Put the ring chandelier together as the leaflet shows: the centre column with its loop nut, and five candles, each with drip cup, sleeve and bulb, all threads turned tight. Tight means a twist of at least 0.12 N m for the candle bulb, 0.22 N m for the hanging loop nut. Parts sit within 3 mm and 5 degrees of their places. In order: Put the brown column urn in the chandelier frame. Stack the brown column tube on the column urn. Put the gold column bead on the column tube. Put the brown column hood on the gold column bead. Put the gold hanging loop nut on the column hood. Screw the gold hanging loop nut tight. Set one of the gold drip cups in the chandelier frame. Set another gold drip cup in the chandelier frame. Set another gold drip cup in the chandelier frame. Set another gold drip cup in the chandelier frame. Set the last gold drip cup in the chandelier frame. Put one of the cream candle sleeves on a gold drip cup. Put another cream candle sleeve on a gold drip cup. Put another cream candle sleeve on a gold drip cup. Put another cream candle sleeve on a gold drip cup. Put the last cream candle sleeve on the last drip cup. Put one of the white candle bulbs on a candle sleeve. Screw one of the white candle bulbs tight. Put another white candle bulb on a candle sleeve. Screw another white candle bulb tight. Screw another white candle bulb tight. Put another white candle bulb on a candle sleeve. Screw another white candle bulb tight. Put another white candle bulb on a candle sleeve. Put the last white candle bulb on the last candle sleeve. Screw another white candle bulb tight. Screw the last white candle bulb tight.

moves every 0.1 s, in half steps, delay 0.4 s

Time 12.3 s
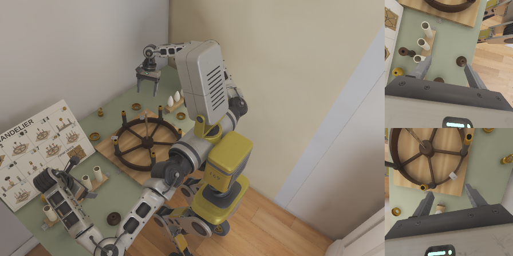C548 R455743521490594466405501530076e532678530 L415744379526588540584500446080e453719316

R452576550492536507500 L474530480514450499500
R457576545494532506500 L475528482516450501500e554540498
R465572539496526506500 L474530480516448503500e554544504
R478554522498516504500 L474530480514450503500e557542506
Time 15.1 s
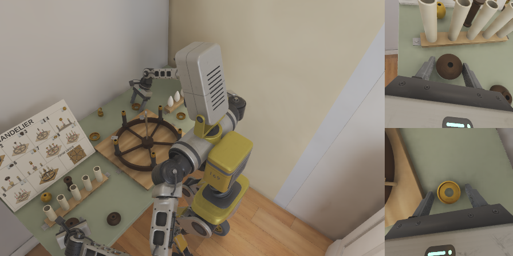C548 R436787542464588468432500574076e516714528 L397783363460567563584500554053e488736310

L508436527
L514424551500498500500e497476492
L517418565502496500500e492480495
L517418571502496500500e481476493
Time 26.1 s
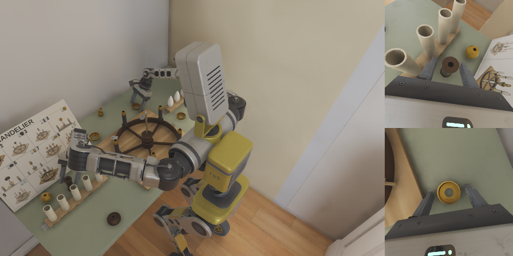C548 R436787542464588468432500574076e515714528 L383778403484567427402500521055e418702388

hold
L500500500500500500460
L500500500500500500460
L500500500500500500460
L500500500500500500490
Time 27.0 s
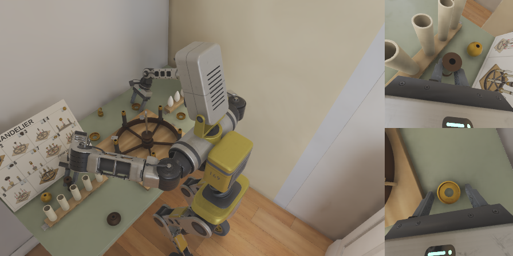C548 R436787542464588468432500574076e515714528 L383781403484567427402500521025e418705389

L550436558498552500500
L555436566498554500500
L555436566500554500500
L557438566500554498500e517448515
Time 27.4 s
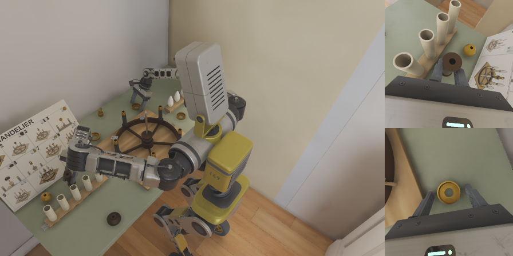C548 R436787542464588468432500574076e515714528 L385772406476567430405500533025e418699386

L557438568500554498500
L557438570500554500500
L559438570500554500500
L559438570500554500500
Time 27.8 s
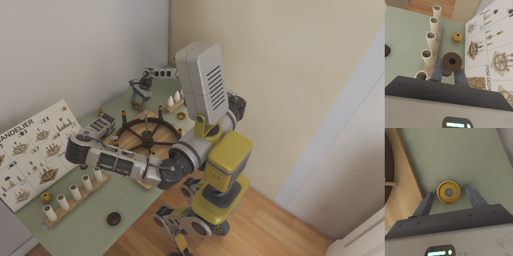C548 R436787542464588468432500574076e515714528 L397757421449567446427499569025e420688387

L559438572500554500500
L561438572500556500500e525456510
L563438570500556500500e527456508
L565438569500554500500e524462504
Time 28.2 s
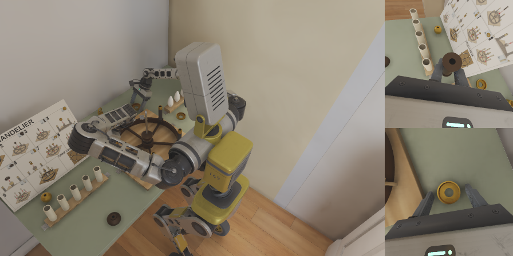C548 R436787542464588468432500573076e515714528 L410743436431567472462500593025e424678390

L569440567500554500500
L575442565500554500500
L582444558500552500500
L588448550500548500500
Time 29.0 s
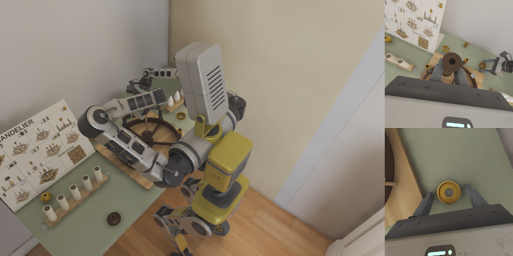C548 R436787542464588468432500574076e515714528 L441717466432567532543501590025e434662394

L510518505500506500500
L500516502
L500508500
L500504500
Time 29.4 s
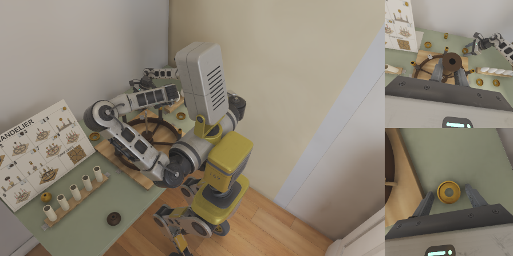C548 R436787542464588468432500574076e515714528 L458710473444567550566500575025e439658396

hold
hold
hold
L500510500
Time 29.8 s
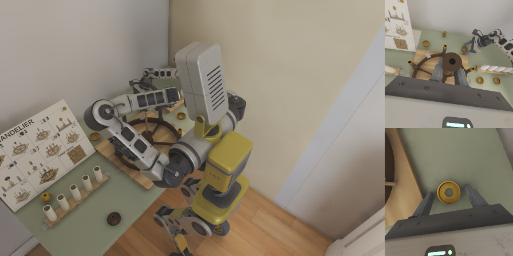C548 R436787542464588468432500574076e515714528 L459713474445567550568500574025e438659398

L500518498
L498514498
L500508500
L500508500
L500510500
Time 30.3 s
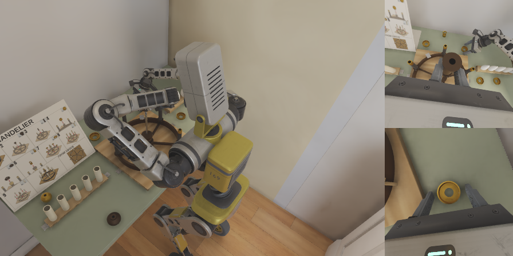C548 R436787542464588468432500574076e515714528 L459714474445567550567500574025e438659399

L500512500
L500512500
L500508500
hold
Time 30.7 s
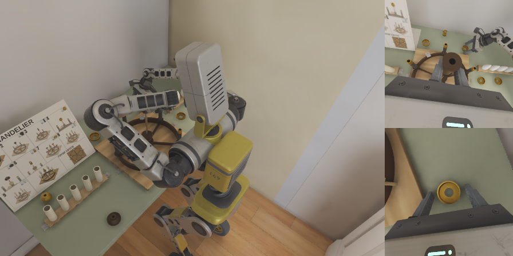C548 R436787542464588468432500574076e515714528 L459717473445567550567500574025e438660399

hold
hold
L500522500
L500546500
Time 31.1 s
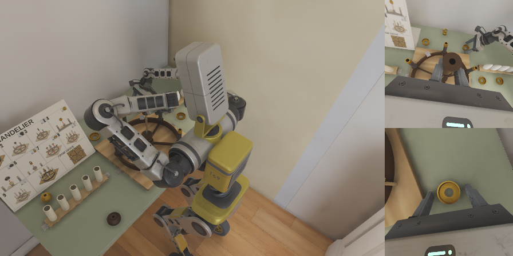C548 R436787542464588468432500574076e515714528 L459719474445567550567500574025e437661400

L500566500e498520532
L500576500e499526538
L500582500e495536542
L500584500e495542544
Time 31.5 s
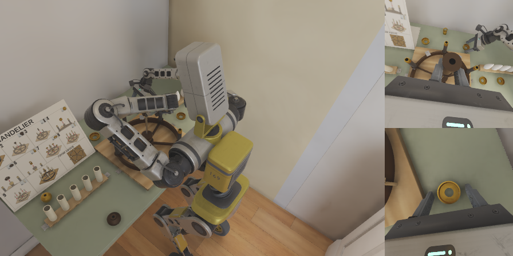C548 R436787542464588468432500574076e515714528 L459722473445567550567500574025e437662401

L500580500e497542542
L500572500e499542538
L500554500e500534530
L500536500e499524518
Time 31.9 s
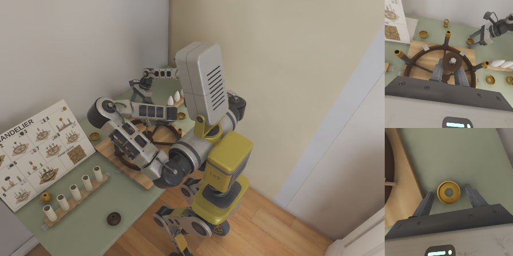C548 R436787542464588468432500574076e515714528 L459740474445567550567500574025e436668410

L500518500e501512508
hold
hold
hold
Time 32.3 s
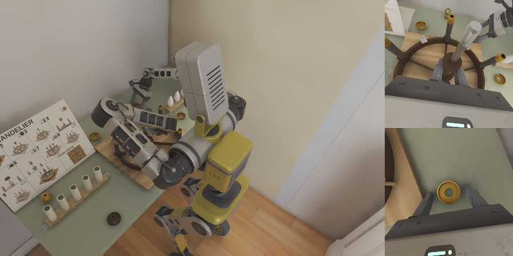C548 R436787542464588468432500574076e515714528 L459754474445566550567500574025e436677418

L500502500500500498540
L500502500500500498540
L500502500500500500536
hold
hold
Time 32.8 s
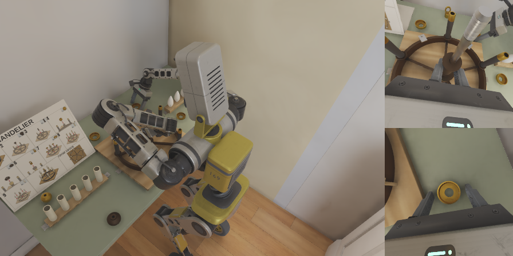C548 R436787542464588468432500573076e515714528 L459755474445566550567500574025e436678419

hold
L506486494
L517464485
L517438489498500496500
L504418504491500493500e498450450
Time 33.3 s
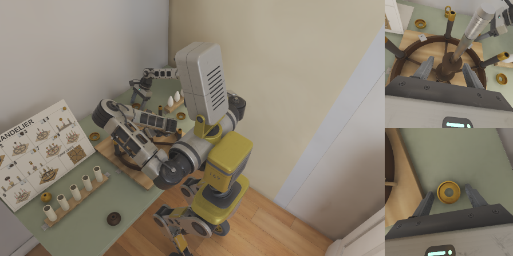C548 R436787542464588468432500574076e515714528 L459755474445567550567500574070e436678419

L487408517487500487500e493452436
L476406528487500485500
L459418519485500483500
L436440497485500483500
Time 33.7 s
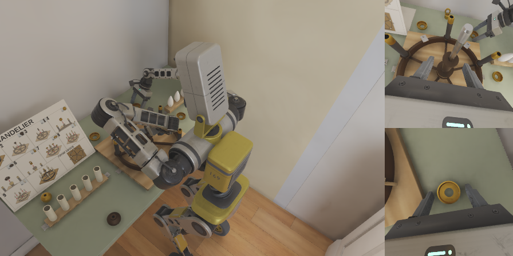C548 R436787542464588468432500574076e515714528 L461748472446568550567499574070e436674416

L420470472487500485500
L414502450489500489500
L415522440491500491500
L415528436493500492500e475538410
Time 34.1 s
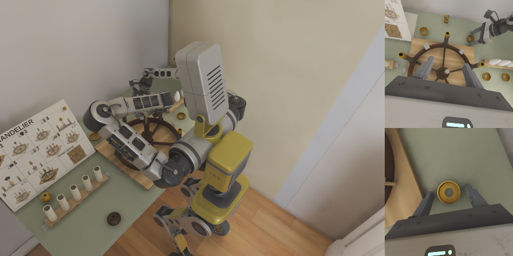C548 R436787542464588468432500574076e515714528 L456728476454578542567500574070e434666402

L417528438493500492500
L417528438491500493500
L415528438491500493500
L417528436491500493500
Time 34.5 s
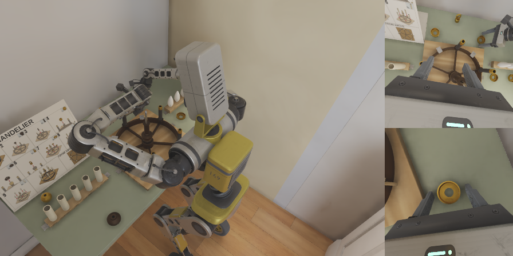C548 R436787542464588468432500574076e515714528 L438726466462586535567500574070e425673383

L417528436491498493500
L417528438493498492500e508528447
L417528438493500492500e509526455
L419528436491500493500e507524463
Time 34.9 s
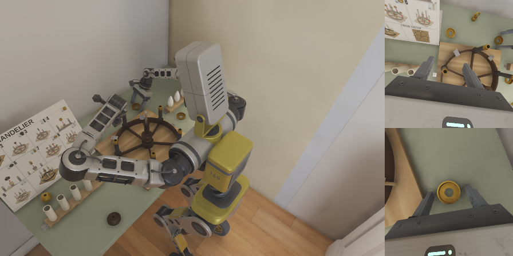C548 R436787542464588468432500574076e515714528 L419732452468590530567499574070e423682365

L421534434491500493500e508520469
L427538431489500491500
L433544429489500489500
L438548426489500489500
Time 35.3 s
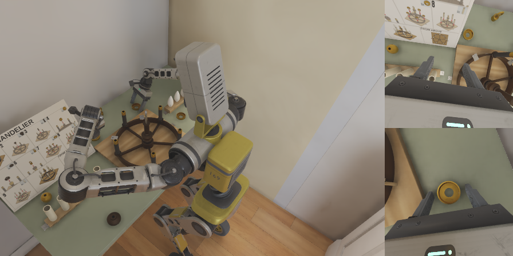C548 R436787542464588468432500574076e515714528 L401739438473593525567499574070e424689353

L440552424487500489500
L444554424487500487500
L446556424487500487500
L448556424487500487500
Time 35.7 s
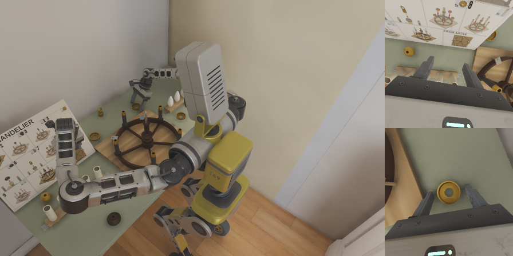C548 R436787542464588468432500574076e515714528 L385747423481596518567499574070e425694347

L451556427487500487500
L455558435487500489500
L466554452491500493500
L484544479
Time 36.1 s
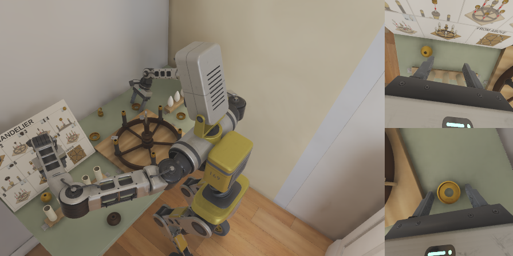C548 R436787542464588468432500574076e515714528 L372759406491599509567499574070e425699347

L496530496
L500514500
L500504500e498496502
Le498490504
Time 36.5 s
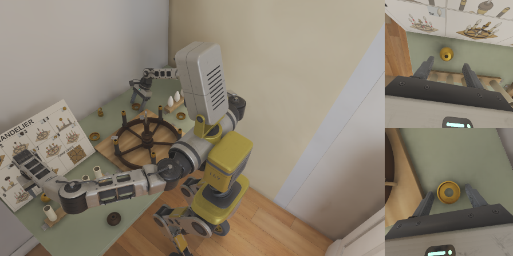C548 R436787542464588468432500574076e515714528 L363772392500600501567499574070e422703352

hold
hold
L500500500
L498514500
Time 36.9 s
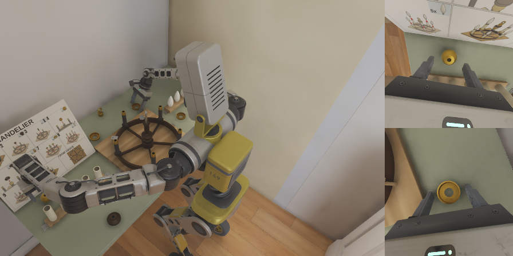C548 R436787542464588468432500574076e515714528 L362776391500600501567500574070e421704353

L498536502
L498548502498500498500
L498546504
L498532504500500500500
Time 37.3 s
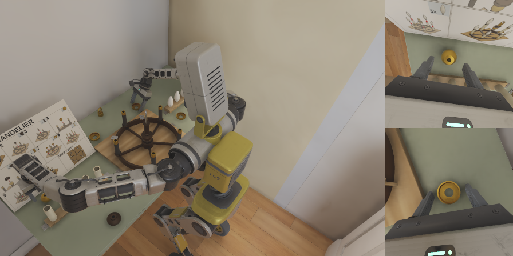C548 R436787542464588468432500573076e516715528 L362776391500600501567500574070e421703354

hold
hold
hold
hold
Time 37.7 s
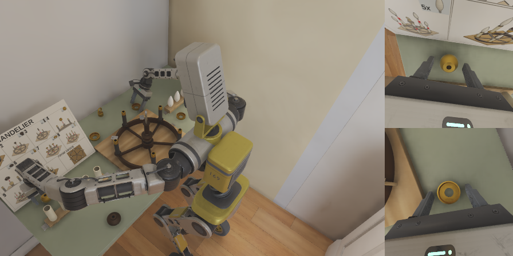C548 R436787542464588468432500574076e516715528 L362785392501600500567500574070e420707357

L500500498500500500460
L500500498500500500460
L500500500500500500460
L500500500500500500490
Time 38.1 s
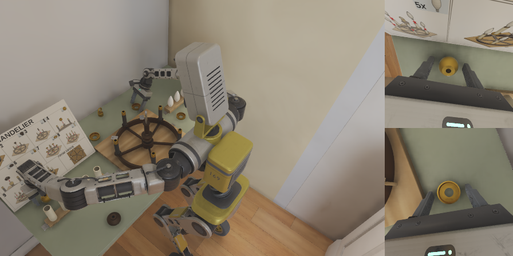C548 R436787542464588468432500574076e516715528 L362787392500600500567500574070e420708357

L502496502500500500490
L506476506500500500490
L515452513
L537442533
L554442554
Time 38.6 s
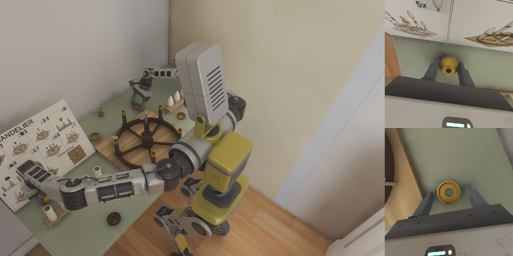C548 R436787542464588468432500574076e516715528 L362787392500600500567500574043e420708357

L563442564
L565440563
L565442563
L565442565
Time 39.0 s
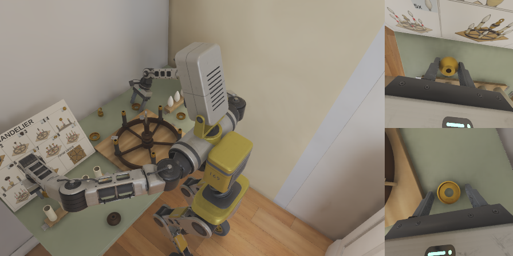C548 R436787542464588468432500574076e516715528 L366778396500600500567500574043e421704354

L567442563
L569444559e497470520
L571446559e498470522
L572448557e498470526
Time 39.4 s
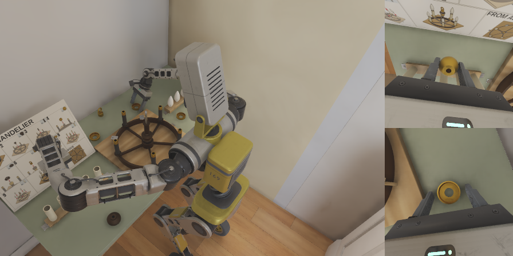C548 R436787542464588468432500574076e516715528 L380765410500600500567500574043e422699352

L576448555e498470530
L576448555e500468532
L578450552500500500500
L578450552
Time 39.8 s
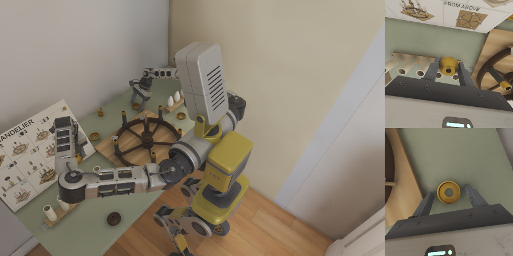C548 R436787542464588468432500574076e515714528 L395753423500600500567500574043e422693356

L578448552
L578448552
L578450554
L578452554e514458559
